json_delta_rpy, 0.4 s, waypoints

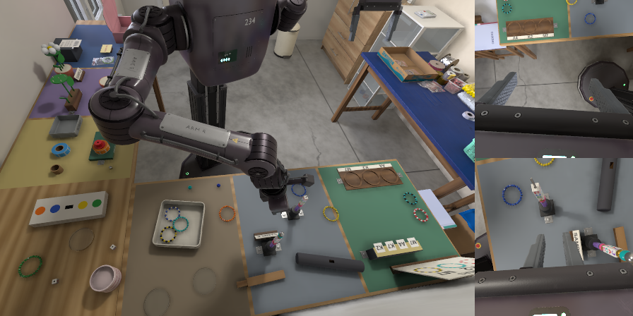R 564 -53 170, 16 38 -91, 91 -42 -2, 26. L 284 420 457, 41 -14 -90, -48 -88 -8, 110. Base. Camera 705 -348 794, -46 33 -82, 48 87 8

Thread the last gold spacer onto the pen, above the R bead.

{"right": {"position": {"x": -2.3, "y": -94.6, "z": -5.6}, "rotation": {"roll": -3.8, "pitch": 3.3, "yaw": -16.7}}, "left": {"position": {"x": 0.6, "y": 1.3, "z": -0.6}}, "base": {"forward": 0.0, "left": 0.1, "turn_left": 0.0}}
